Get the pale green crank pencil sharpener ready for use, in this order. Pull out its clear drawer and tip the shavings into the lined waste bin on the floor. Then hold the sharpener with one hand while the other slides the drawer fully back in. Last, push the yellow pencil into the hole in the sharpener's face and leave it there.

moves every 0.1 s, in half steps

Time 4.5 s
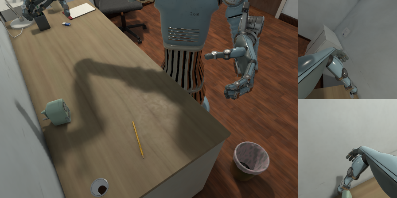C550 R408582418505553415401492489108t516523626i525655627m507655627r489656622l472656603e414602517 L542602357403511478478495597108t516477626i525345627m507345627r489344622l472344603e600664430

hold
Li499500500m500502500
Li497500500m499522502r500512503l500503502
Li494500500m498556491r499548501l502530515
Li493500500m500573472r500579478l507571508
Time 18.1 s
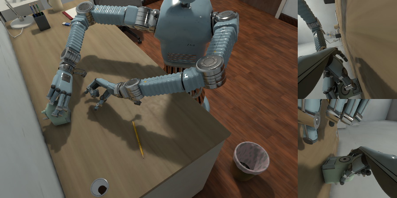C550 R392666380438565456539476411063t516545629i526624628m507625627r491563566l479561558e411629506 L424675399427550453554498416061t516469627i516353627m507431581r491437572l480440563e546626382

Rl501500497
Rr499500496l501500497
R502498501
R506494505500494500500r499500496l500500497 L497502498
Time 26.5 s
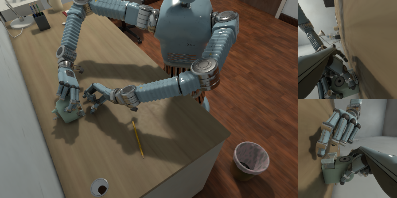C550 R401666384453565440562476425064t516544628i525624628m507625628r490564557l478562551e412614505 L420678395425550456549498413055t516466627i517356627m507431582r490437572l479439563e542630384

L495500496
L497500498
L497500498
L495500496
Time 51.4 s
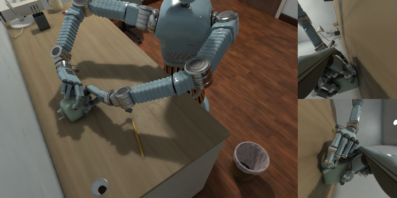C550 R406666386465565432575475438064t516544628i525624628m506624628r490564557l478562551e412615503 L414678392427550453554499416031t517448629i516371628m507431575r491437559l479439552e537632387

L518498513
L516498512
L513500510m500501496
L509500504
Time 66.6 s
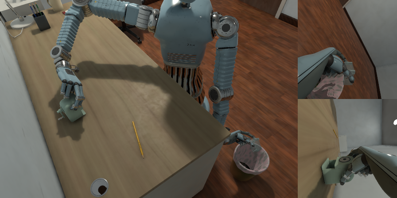C550 R406666386465565432575476438064t516544628i525624629m506624628r490564557l478562551e412615503 L634779394578497437442456431031t516448629i515371628m507430567r491436558l478437551e578700421

hold
hold
hold
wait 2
L503502492504496505500
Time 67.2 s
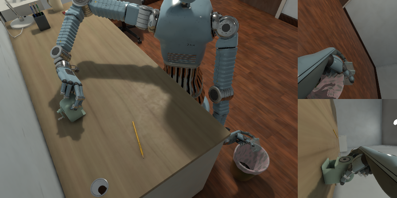C550 R406666386465565432575476438064t516544628i525624629m506624628r490564557l478562551e412615503 L634779394578497437442456431031t516448629i515371628m507430567r491436558l478437551e578700421

L505502486509494512500
L506500482514490518500
L507498480517488523500e548456436
L506492479519486527500e557446438
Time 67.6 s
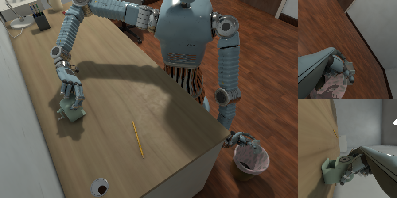C550 R406666386465565432575476438064t516544628i525624629m506624628r490564557l478562551e412615503 L635780390581513443453457423031t516448629i515371628m507430567r491436558l478437551e584693411

L502484481520486530500e559438439
L498474483519488532500
L495466486516488532500
L493460490516486532500
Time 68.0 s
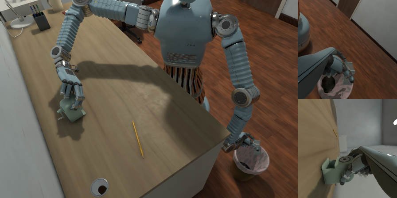C550 R406666386465565432575476438064t516544628i525624629m506624628r490564557l478562551e412615503 L635776387580539454470458414031t516448629i515371628m507430567r491436558l478437551e598679398

L490452490516486532500
L484444491516488532500
L480436493515488534500
L478428493515488534500
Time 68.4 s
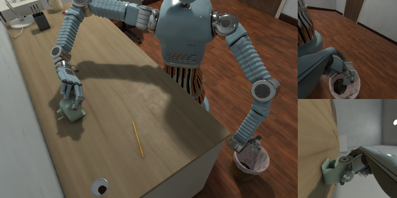C550 R406666386465565432575476438064t516544628i525624629m506624628r490564557l478562551e412615503 L631765386570562466488463408031t516448629i515371628m507430567r491436558l478437551e611662393

L473424492512488534500
L468418496512488534500
L466414499512488534500
L463412499509488534500
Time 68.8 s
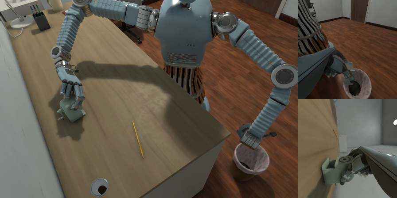C550 R406666386465565432575476438064t516544628i525624629m506624628r490564557l478562551e412615503 L624751385556579476502469405031t516448629i515371628m507430567r491436558l478437551e623645394

L462410501508488536500
L458408506505490536500
L456410509504490538500
L452410511502490537500
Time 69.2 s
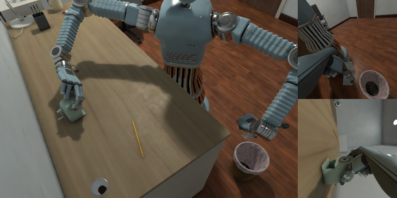C550 R406666386465565432575476438064t516544628i525624629m506624628r490564557l478562551e412615503 L612729386530594482519476405031t516448629i515371628m507430567r491436558l478437551e633631400

L451410515502490537500
L448410519501490536500
L449410521501490536500
L448412526500492533500
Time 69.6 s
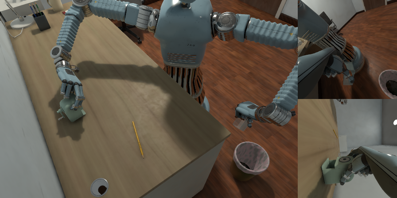C550 R406666386465565432575476438064t516544628i525624629m506624628r490564557l478562551e412615503 L600710390506598483530482406031t516448629i515371628m507430567r491436558l478437551e641620410

L448412526499492532500
L445414526499494532500t499483498
L442416527500494533500
L438420526500494533500
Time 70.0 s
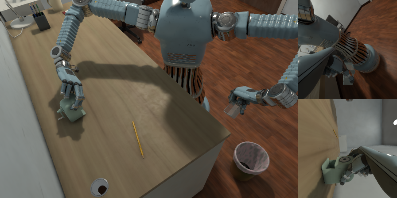C550 R406666386465565432575476438064t516544628i525624629m506624628r490564557l478562551e412615503 L587691395484597480538488408031t516448629i515370628m507430567r491436558l478437551e645612420

L432424524500494533500
L426430522502496534500
L420438520503496535500
L412448516503496535500
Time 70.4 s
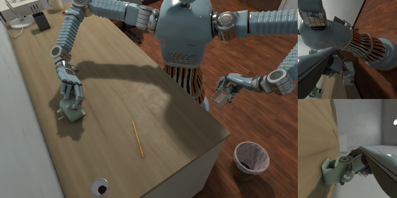C550 R406666386465565432575476438064t516544628i525624629m506624628r490564557l478562551e412615503 L572676400464591479542495409032t515448629i515370628m507430567r491436558l478437551e646608424

L408456513505498534500
L404464508506498532500e483508462
L399470504507496530500
L396476501507496528500
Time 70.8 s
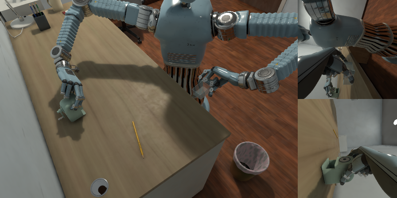C550 R406666386465565432575476438064t516544628i525624629m506624628r490564557l478562551e412615503 L548666402443580481543509410032t515448629i515370628m507430567r491436558l478437551e643610417

L394482497508496526500
L393486492507496523500
L393492489507496520500
L392496491507496518500
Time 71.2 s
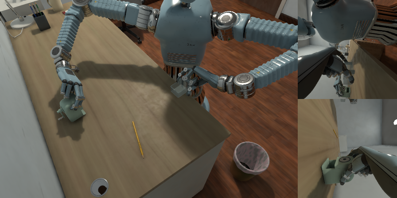C550 R406666386465565432575476438064t516544628i525624629m506624628r490564557l478562551e412615503 L525662401431570483542521412032t515448629i515370628m507430567r491435558l478437551e634617402

L392498491509496514500e434536432
L390500492509494512500
L388504493507494508500
L388508495506494505500
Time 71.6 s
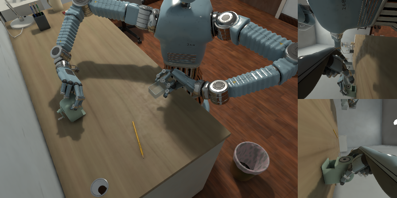C550 R406666386465565432575476438064t516544628i525624629m506624628r490564557l478562551e412615503 L504662400426566485543528414032t515448629i515370628m507430567r491435558l478437551e618625388

L390510499506494502500
L390514502506492499500
L390516507502492497500
L389518511502492494500
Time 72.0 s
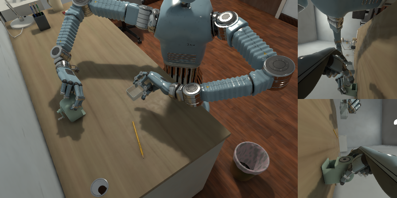C550 R406666386465565432575476438064t516544628i525624629m506624628r490564557l478562551e412615503 L477664400427566484546531417032t515448629i515370628m507430567r491435558l478437551e598629379

L389520514502490491500
L390522517501490488500
L391524518500490487500
L393528519499488484500
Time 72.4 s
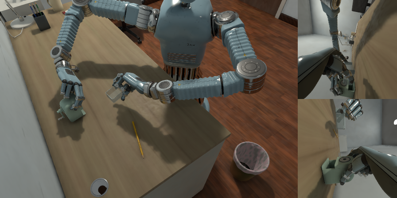C550 R406666386465565432575476438064t516544628i525624629m506624628r490564557l478562551e412615503 L454668403433572480553528420032t515448629i515370628m507430567r491435558l478437551e574627376

L394530520499488484500
L402528514498490486500
L417524507498492489500
L437520500500492493500
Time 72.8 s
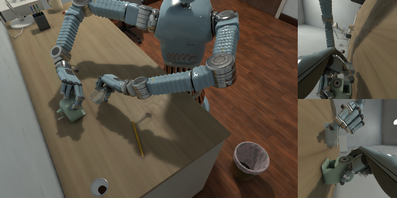C550 R405666386465565432575476438064t516544628i525624629m506624628r490564557l478562551e412615503 L433674406442578476561521424032t515448629i515370628m507430567r491435558l478437551e551622381

L458516493499494494500
L478510493500498497500
hold
hold
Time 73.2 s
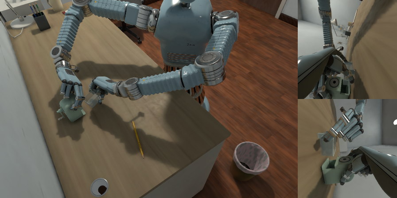C550 R405666386465565432575476438064t516544628i525624629m506624628r490564557l478562551e412615503 L428676405445579475563520425032t515448629i515370628m507430567r491435558l478437551e545623383

hold
hold
hold
L496502495
L491502488
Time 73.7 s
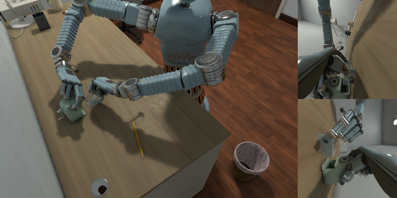C550 R406666386465565432575476438064t516544628i525624629m506624628r490564557l478562551e412615503 L427676404445579474563520425032t515448629i515370628m507430567r491435558l478437551e545623383

L490502487501502498500
L490500487
L490500490
R503500500 L490500490
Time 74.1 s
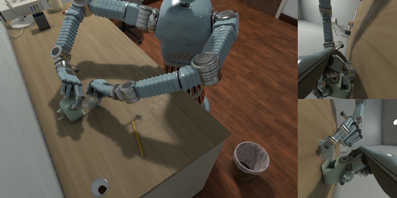C550 R406666386465565432575476438064t516544628i525624629m506624628r490564557l478562551e412615503 L425677401445580476562520424032t515448629i515370628m507430567r491435558l478437551e542624384

L490500493
L490498493
L495498494
L497498498
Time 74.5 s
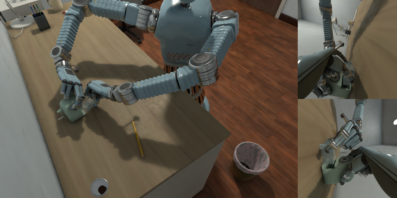C550 R406666386465565432575476438064t516544628i525624629m506624628r490564557l478562551e412615503 L423677400445580476562520424032t515448629i515370628m507430567r491435558l478437551e540625385

L498494499499500502500
R500500500 L500490500495500504500
L502496501490500510500
L502506501485500514500
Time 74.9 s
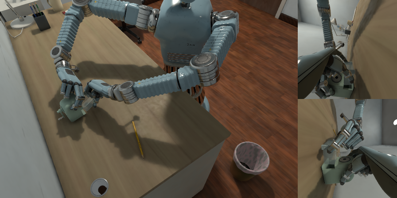C550 R406666386465565432575476438064t516544628i525624629m506624628r490564557l478562551e412615503 L422676400441576471561519423032t515448629i515370628m507430567r491435558l478437551e541625385

L501512498484500515500
L500512497484500515500
L495510496490500510500
L494508495495500506500
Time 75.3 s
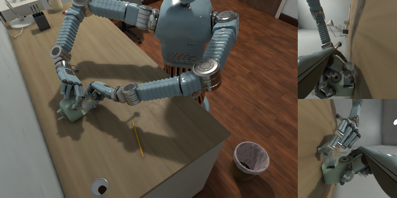C550 R406666385465565432575476438064t516544628i525624629m506624628r490564557l478562551e412615503 L421678399435567464560516422032t515448629i515370628m507430567r491435558l478437551e543631384

L492504494
L493502492
L494500495
hold
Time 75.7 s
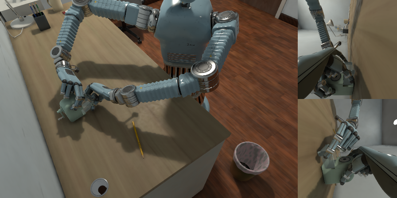C550 R406666385465565432575476438064t516544628i525624629m506624628r490564557l478562551e412615503 L420678398435567464560517422032t515448629i515370628m507430567r491435558l478437551e542633385

L498500503
L496500505498502499500
L496500502498508499500
L501498496500514500500
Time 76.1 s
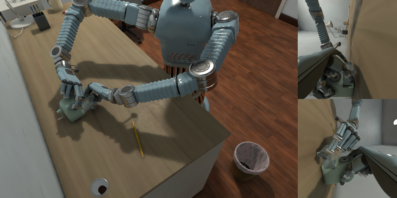C550 R405666386465565432575476438064t516544628i525623629m506624628r490564557l478562551e412615503 L419678398434567466557516419032t515448629i515370628m507430567r491435558l478437551e541633385

L503500490502518501500
L501500488500518500500
L499498492500510500500
L498498493
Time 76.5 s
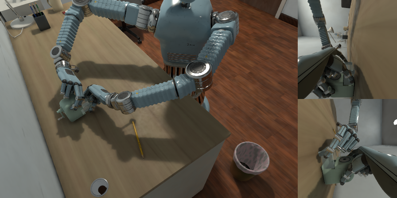C550 R405666386465565432575476438064t516544628i525624629m506624628r490564557l478562551e412615503 L419678396430567473549516414032t515448629i515370628m507430567r491435558l478437551e538635387

L496500492
L494500491
L492500487
L490498487
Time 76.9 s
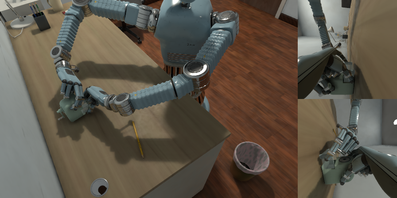C550 R406666386465565432575476438064t516544628i525624629m506624629r490564557l478562551e412615503 L417679394430567474548516414032t515448629i515370628m507430567r491435558l478437551e535636389

L485498486
L485498486
L486500485
L488500486
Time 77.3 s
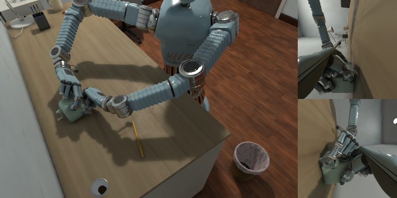C550 R405666385465566433574475437063t516544628i524623629m506624629r490564557l478562551e411615502 L415678392429565473548516414032t515448629i515370628m507430567r491436558l478437551e532637391

Rt500517500i500485497 L491500488
hold
hold
hold
L501500496t500492500i502516500
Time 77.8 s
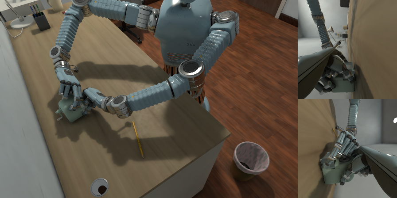C550 R404666385465566433573475437064t516544628i525624628m506624628r490564557l478562551e411615502 L415678392428564472548516414032t515448629i515370628m507430567r491436558l478437551e532638392

L504500498t500499500i500500501m500500499
L504500501t500502500i500498500m500500499
L504500501t500504500i500496500m500501500
Lt500509499i500494499m500501504r500500502l500500502
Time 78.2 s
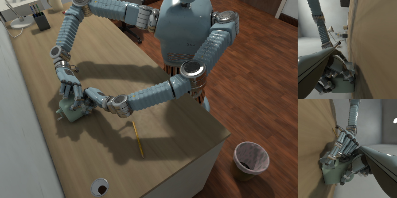C550 R405666385465566433574475437064t516544628i525624628m506624628r490564557l478562551e412615503 L416679392429565472548516414036t516451629i516367629m507430567r491436558l478437551e533637390

L501498498t500511499i500493499m500500505r500504505l501502508
Lt500508499i500497499m500501509r500501508l501502507
Lt500503499m500500505r500501505l502501510
Lm500500505r500500503l501500510
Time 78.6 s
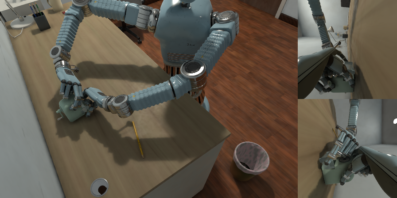C550 R405666385465566433574475438064t516544628i525624628m506624628r490564557l478562551e412615503 L416679392429565473548516414048t516461627i516362628m507431574r491437565l479439559e533637390

Lm500499504r499500503l501500508
Lm500499505l501499506
Lm501499506r499500503
L500498503501500496500m501500506r500500503l501499503
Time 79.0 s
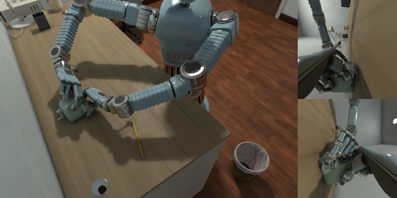C550 R405666385466566433574475438064t516544628i525624628m506624628r490564557l478562551e412615502 L416679392429565473548517414047t516459627i516362627m507430579r491437569l480440567e533637390

L512496514497498498500m500501506r500500503l501499501
L525494529493496500500m500501505l501499499
L529496545489496502500m500501503
L520496550488496503500m500500498l501499497
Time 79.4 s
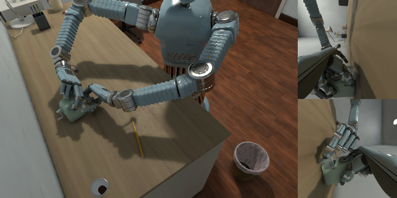C550 R405666385465565432575475438064t515544628i526624628m506624628r490564557l478562551e412615503 L420678398429563467551513415046t516459627i516362627m507431586r491437571l480439567e541635386

L495498554489496504500m500500496l500500496
L471498551489496504500l501500498
L463500532492496504500l501500498
L464500508496498502500t500501500l501500498
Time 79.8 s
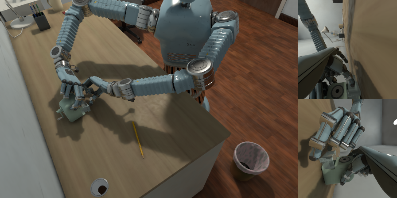C550 R405666385465565432575476438064t515544628i526624628m506624628r490564557l478562551e412615503 L416678407429558461553508415046t516459627i516362627m507431582r491437572l479439564e538632387

L470498490
L476498485
L482498484
L485498486
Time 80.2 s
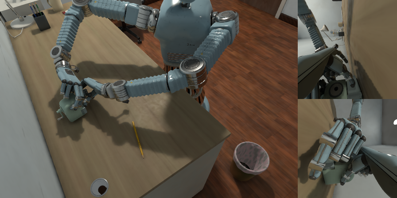C550 R405666385465565432575476438064t515544628i526624628m506624628r490564557l478562551e412615503 L410678405429557460553507416047t516460627i516362627m507431582r491437572l479439563e532634390

L487498490
L488498489
L492498491500498500500l500501500
Ll500501501
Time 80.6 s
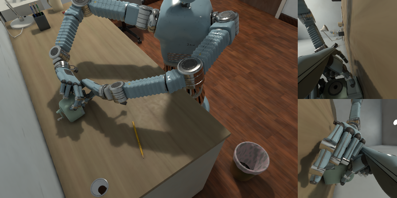C550 R405666385466565432575476439064t515544628i526624628m507625629r490564557l478562551e411615502 L408678403428556460553507415047t516460627i516362627m507431582r491437572l480439562e531635392

L498498493
hold
L501498496
R504500501 L511496506
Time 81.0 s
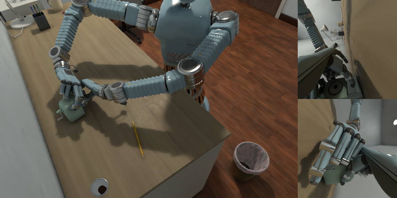C550 R405666385466565432575476439064t515544628i526624628m507625629r490564557l478562551e411615502 L408678403428556460553507415047t516460627i516362627m507431582r491438572l480440563e531635392

R502500501500502500500 L525490517
R496494499 L541480521l501499500
R492490497499504502500 L554468518
R489490494499510502500 L562452507
